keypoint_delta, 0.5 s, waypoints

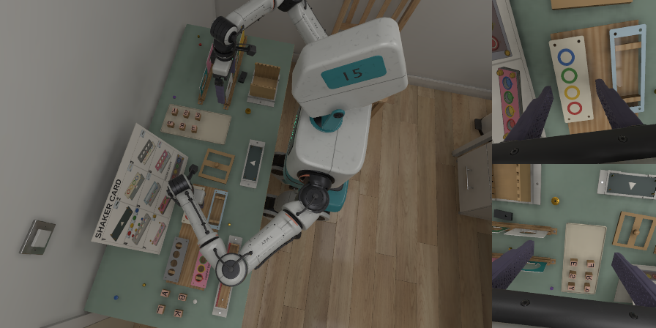R -43 900 629, 0 100 0, -25 0 -97, 128. L -178 1136 235, 1 100 0, 98 -1 -21, 70. Base. Camera 1191, 3 94 33, 100 -3 0

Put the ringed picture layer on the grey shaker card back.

L500515501499500500499499500 B500500500
